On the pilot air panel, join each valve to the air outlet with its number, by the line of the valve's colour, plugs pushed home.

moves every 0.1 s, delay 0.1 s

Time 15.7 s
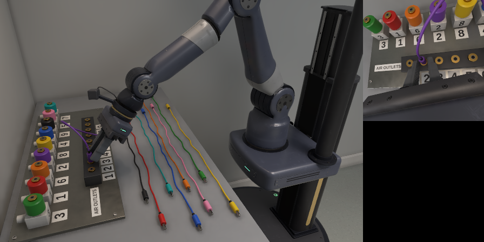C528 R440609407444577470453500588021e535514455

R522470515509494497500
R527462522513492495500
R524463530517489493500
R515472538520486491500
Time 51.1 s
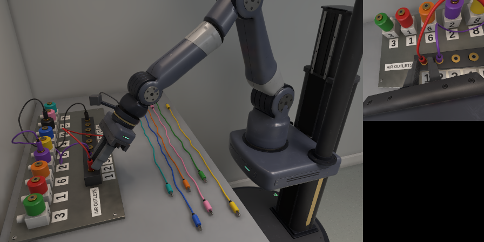C528 R443609399444577469453501588021e535515452

R523467514505496498500
R530459517507496497500
R533455520509494497500
R532455524510493496500
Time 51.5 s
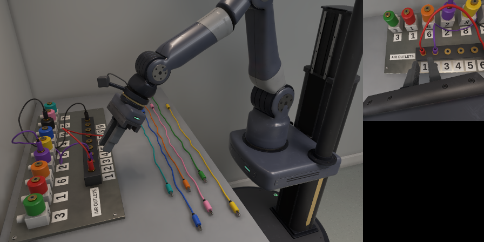C528 R452596404448581472448496585021e547509459

R526459531513491494500
R516470540518488493500
R505484547522486491500
R497496549523485490500
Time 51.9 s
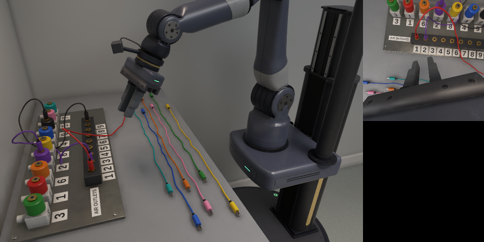C528 R462580415456587480438486577021e559505467

R492506549523484490500
R490511547523484491500
R490515547524484491500
R491517544523485491500
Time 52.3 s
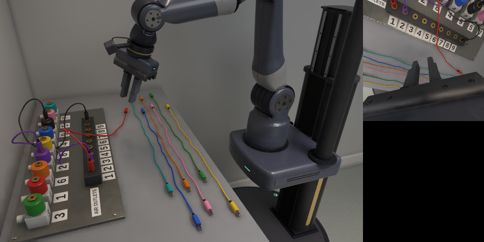C528 R461580438472596506417473549021e553506466

R491518544523485491500
R491519544523485491500
R491519543523484491500
R491520542523484492500
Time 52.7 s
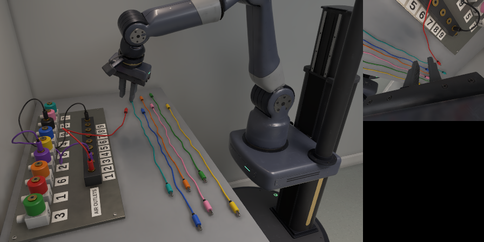C528 R457588457481592533405474519021e544509464

R491521543523485492500
R491522543523485491500
R491525542522485492500
R491529539519487493500
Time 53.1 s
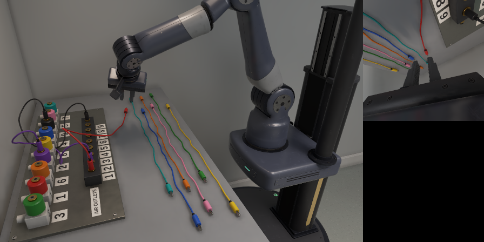C528 R453596474482581556402484492021e535513463

R491530533515489494500
R493527525510493496500
R496518515505496499500
R499507506502498500500
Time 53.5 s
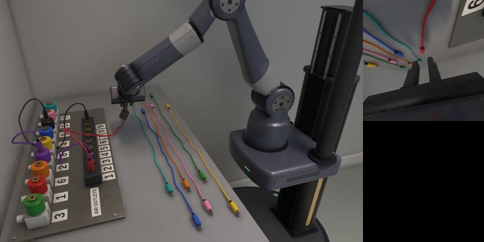C528 R448609491478566572404500471021e525518463

hold
hold
R499502502500506500500
R497504505500512500500
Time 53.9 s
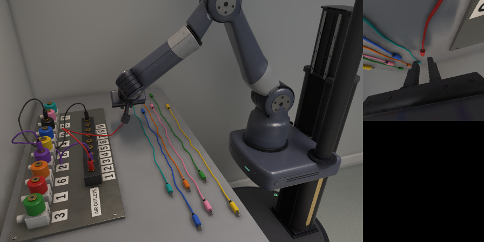C528 R448611492477564573405501469021e524519464

R496508509500514500500
R497510512500513500500
R498511513500508500500
R499511514
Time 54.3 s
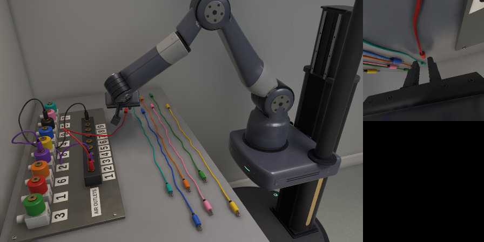C528 R446615495491564576401501487021e517525464

R499508511
R500505508500500501479
R500503505
hold
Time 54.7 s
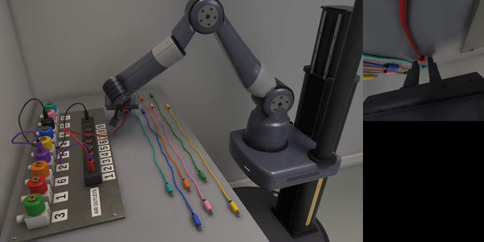C528 R446619500493564576400501490019e514527466

hold
R501497500499500500500
R499484498496501500500
R494470495491502501500
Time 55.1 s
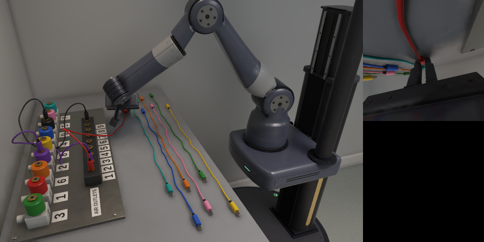C528 R446619501493565576400501490011e514527466

R483462487483504503500
R472461479476506504500
R465461473472506504500
R463464471472506504500
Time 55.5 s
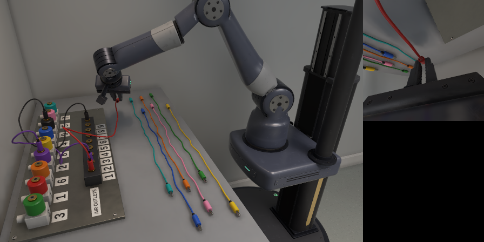C528 R438604495495581558400496497011e518523469

R462465470472507504500
R462466469472507504500
R466469468473506504500
R471474467476506504500
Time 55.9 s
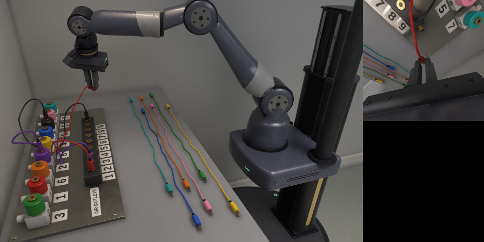C528 R421588481494598520401491510011e509530472

R477477459476506504500
R486483448477506504500
R493490441480505503500
R497497437484504502500
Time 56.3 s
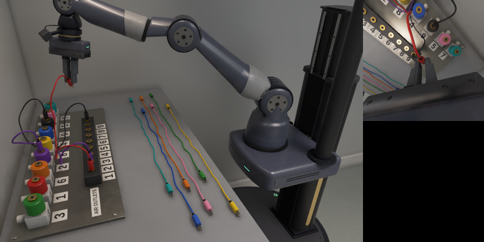C528 R411578463488598486403491521011e500542473

R501504437487504501500
R507506437489503502500
R510506438490502502500
R511507437490502502500
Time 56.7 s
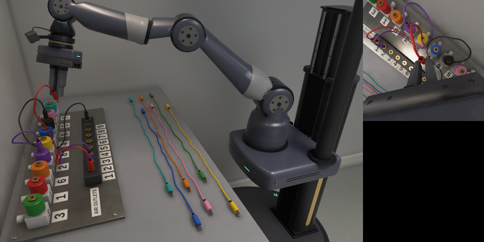C528 R411579435484593467404494528011e503538466

R510508439490503501500
R511507439490503501500
R511506439490502502500
R511506437490502502500
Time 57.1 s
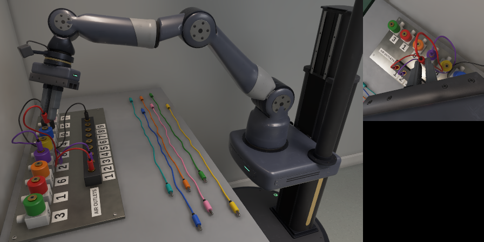C528 R416582407481587454406497533011e508534457

R507512446491502501500
R503520456492502501500
R499524473493501501500
R496524489496501501500
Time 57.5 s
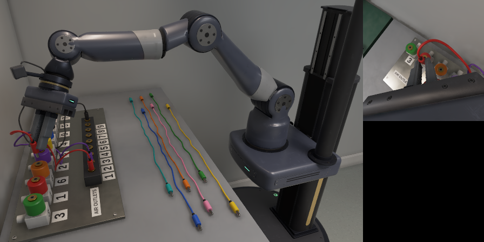C528 R419588383478580444407500536011e510536448

R496518498498501501500
R498507500
hold
hold
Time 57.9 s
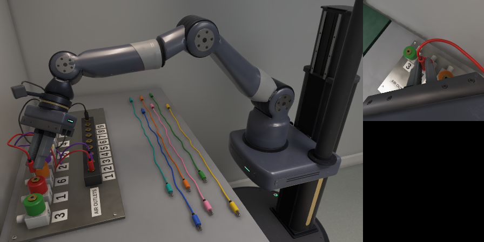C528 R417596380476577441407500537011e508538447

R501499501
hold
R501500501
R501502501
R501504501
R501506501
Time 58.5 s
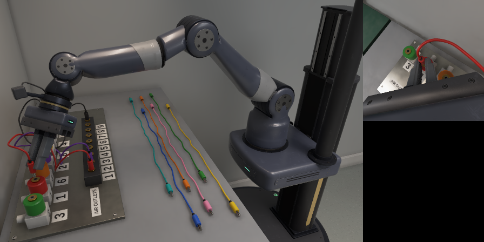C528 R417597380476577441407500537011e508538447

R500507501
R500509501
R501512501
R501515501
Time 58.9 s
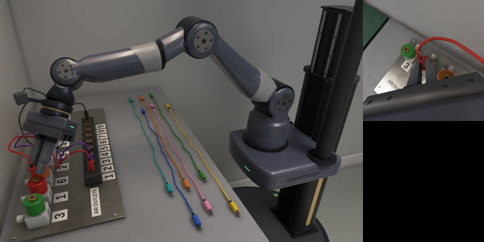C528 R417600380476577440407500537011e508539447

R501516501
R501514501
R501511501
R501504501
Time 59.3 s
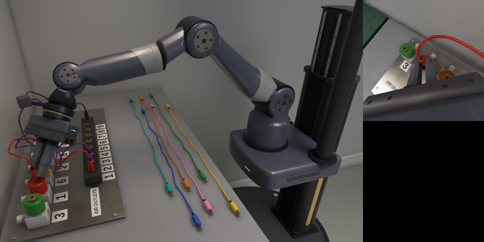C528 R417602380475575439407499537011e508539447

R501498501
R501497501
hold
hold
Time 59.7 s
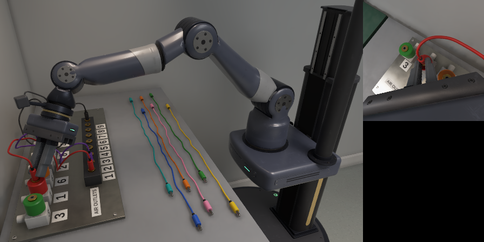C528 R417601380476577441407500537011e507539447

R501497501500500500510
hold
hold
hold
R501497503500500499500
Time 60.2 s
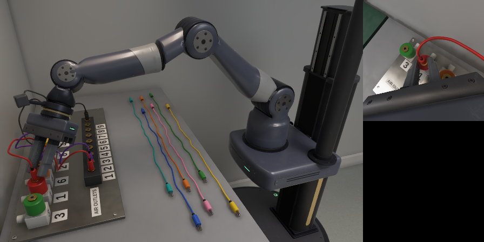C528 R417601380476577441407500537021e508539447

R505486511499503497500
R509473520499506494500
R513462529500508491500
R516459533500511488500
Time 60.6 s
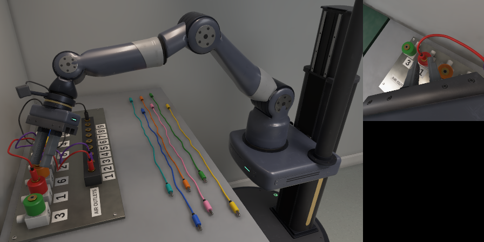C528 R419595384478578441409505541021e510535450

R522461532500514484500
R527468527499517481500
R532478520499519480500
R534489513500519480500
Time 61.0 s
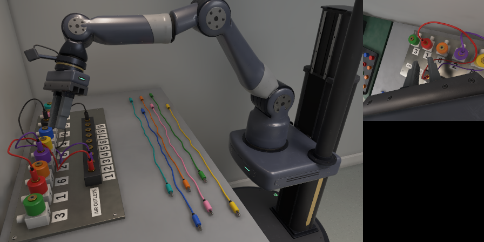C528 R428578397484582445423525559021e518525456

R534496508500518479500
R534498505499518479500
R536499504499520479500
R535501504499519479500
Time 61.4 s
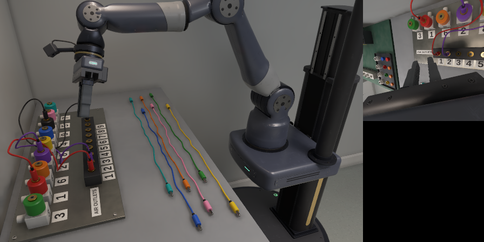C528 R443576402495585448455545577021e526519459

R533502504499519479500
R532504504500519479500
R531505504500519479500
R530507504499519479500
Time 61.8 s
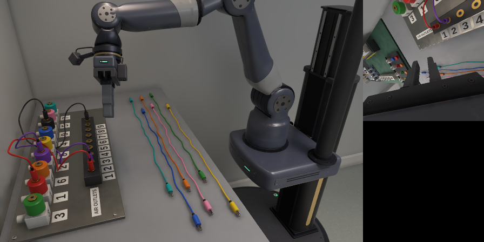C528 R458577403506585447495553585021e533514461

R529510504499519479500
R527512503499519479500
R525515503499519479500
R522518503500519480500
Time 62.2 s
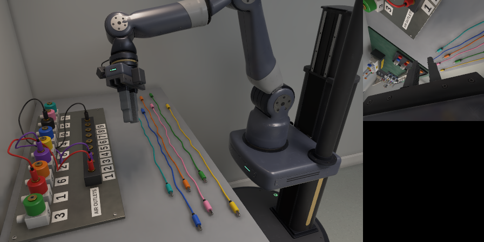C528 R470581404516580443537549579021e538511463

R521521503500519480500
R520524502499519479500
R518526501499519480500
R518529498499519480500
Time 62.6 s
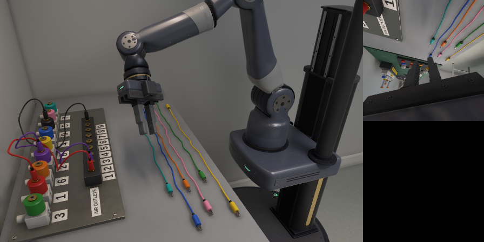C528 R480591405523574437571531563021e539511464

R518533492499518480500
R516536487500517481500
R511531484500513486500
R507523486500508492500
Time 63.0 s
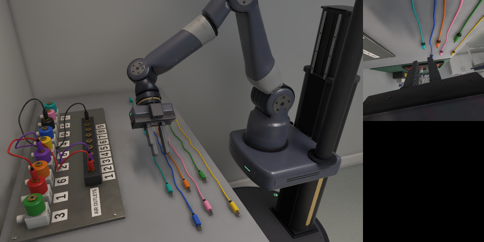C528 R487605402526566429592507540021e535513463

R504511493500504497500
hold
R500499501
hold
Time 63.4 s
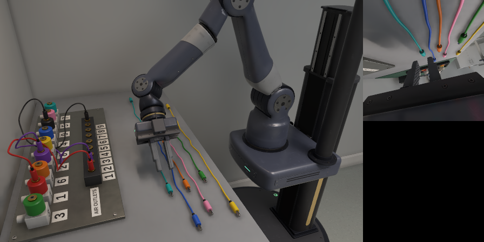C528 R489611398525564427595500532021e532515460

hold
R501500499
R503506493
R505512486
